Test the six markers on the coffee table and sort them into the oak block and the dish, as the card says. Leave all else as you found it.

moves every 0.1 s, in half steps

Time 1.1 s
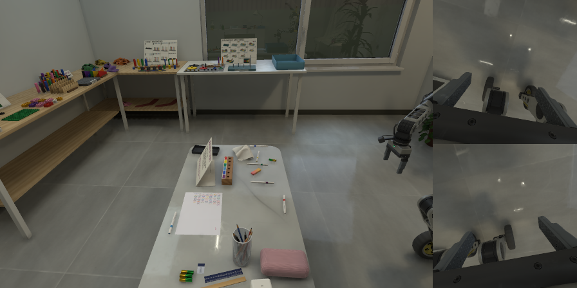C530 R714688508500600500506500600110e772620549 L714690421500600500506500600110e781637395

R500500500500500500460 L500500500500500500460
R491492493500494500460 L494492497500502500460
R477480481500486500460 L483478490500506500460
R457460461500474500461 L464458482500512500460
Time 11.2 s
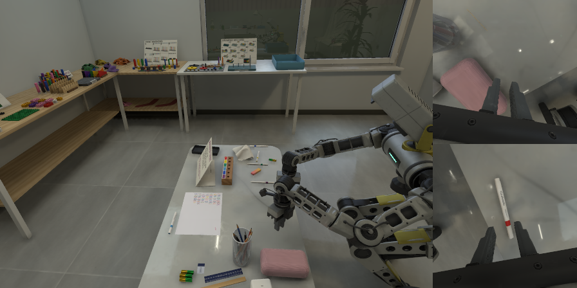C530 R581718496500600500402500521033e640676535 L556704429500600500580500560018e613669388

R496554497
R498554498
R498544500
R498528500
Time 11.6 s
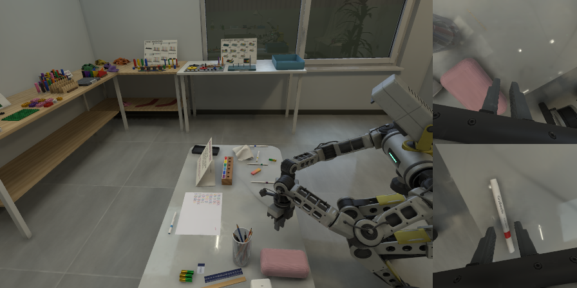C530 R580729495500600500402500521033e641680533 L556704429500600500580500560018e613669388

R498514500
R500506500
R500504500
R500502500
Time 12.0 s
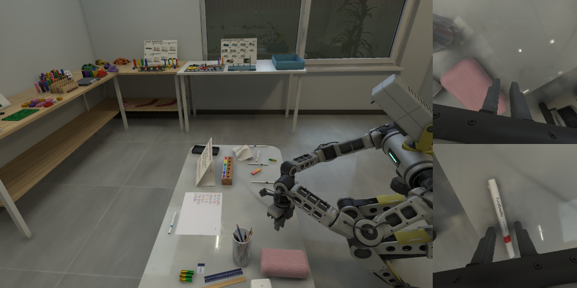C530 R580732495500600500402500521033e641681533 L556704429500600500580500560018e613669388

hold
R500500500500500500467
hold
hold
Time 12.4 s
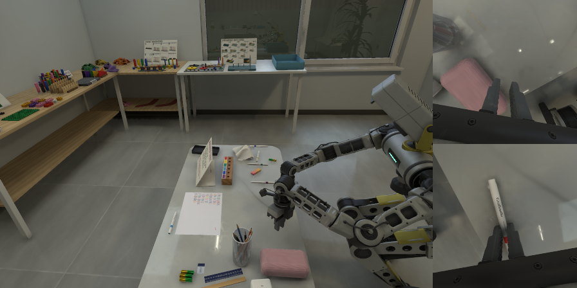C530 R580732495500600500402500521010e641681533 L556704429500600500580500560018e613669388

hold
R500498500
R502486500
R504470503
R514458514
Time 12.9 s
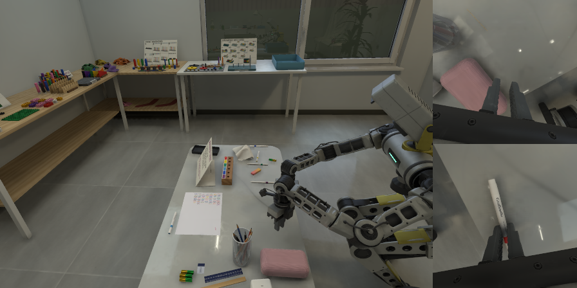C530 R580730495500600500402500521010e641680534 L556704429500600500580500560018e613669388

R525456523
R529470525
R527486521
R515496510
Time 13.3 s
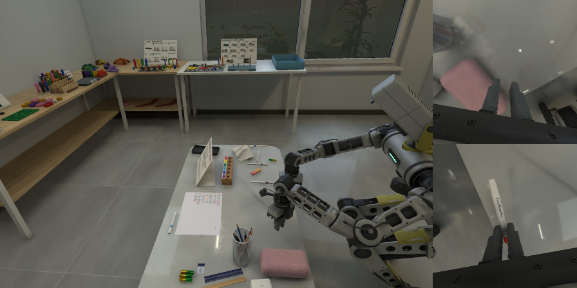C530 R586722500500600500402500521010e644680542 L556704429500600500580500560018e613669388

hold
R500500500
hold
R500500500
B500500494
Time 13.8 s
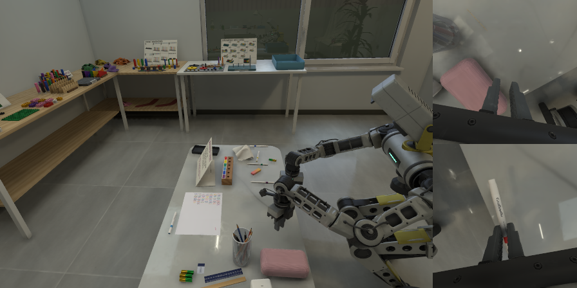C530 R587722501500600500402500521010e644681542 L556704429500600500580500560018e613669388

B500500484
B500500472
R500500502 L500500502 B500500462
B500500452
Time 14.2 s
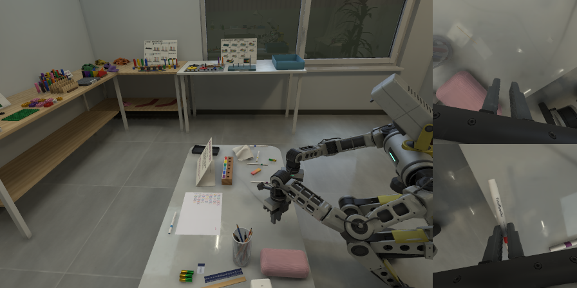C530 R590722510500600500404500528010e651681547 L554704441500600500584500554018e607669396

L498500502 B500500444
L498500502 B500500436
R502500502 L500500502 B500500430
B501500426
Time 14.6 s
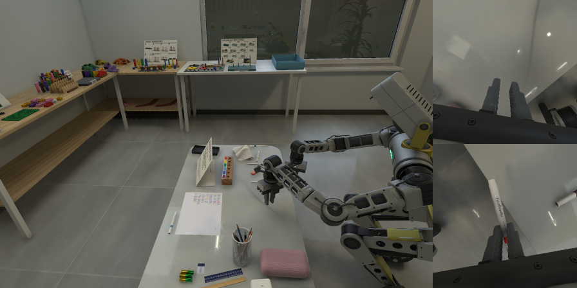C530 R600722528500600500410500543010e668681556 L553704466500600500592500540018e597669416

B501500423
B501500422
B500500423
B500500426
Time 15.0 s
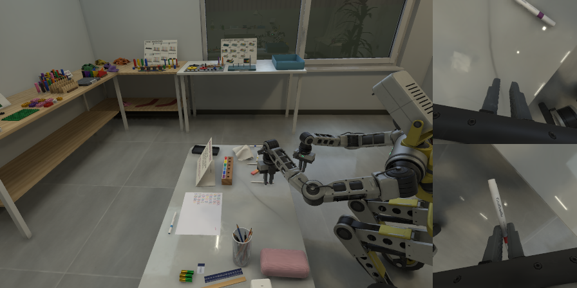C530 R619722551500600500422500563010e692681562 L558704502500600500599500517018e589669443

B500500430
B501500435
B501500443
B500500452
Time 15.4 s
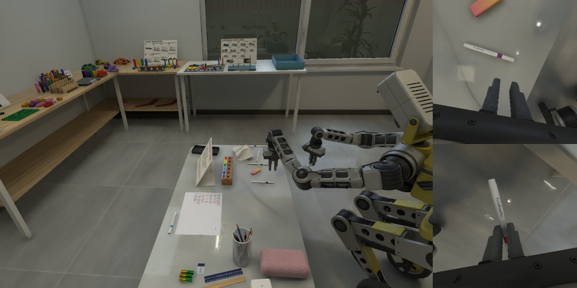C530 R639722567500600500437500578010e712681563 L570704531500600500600500496018e588669467

R498500500 B500500461
B500500471
R498500498 L500500498 B500500483
R498500498 L498500496 B501500493
